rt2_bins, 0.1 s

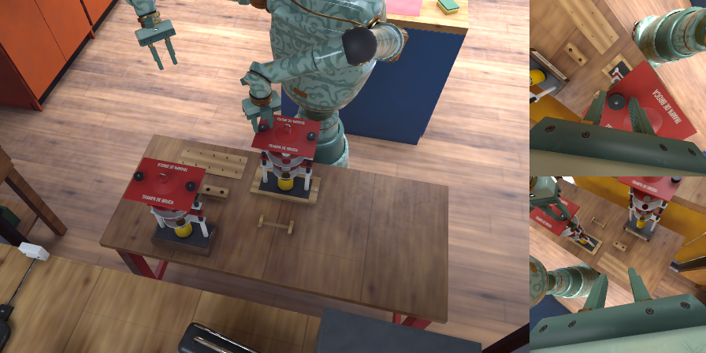R 488 -288 465, 20 49 -85, 93 -37 0, 36. L 423 40 329, -1 0 -100, -86 50 1, 40. Base. Camera 1120 629 1365, -43 -37 -82, -61 79 -3

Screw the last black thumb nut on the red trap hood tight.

0 128 128 128 128 128 128 171 128 128 128 127 127 88 204 128 128 128
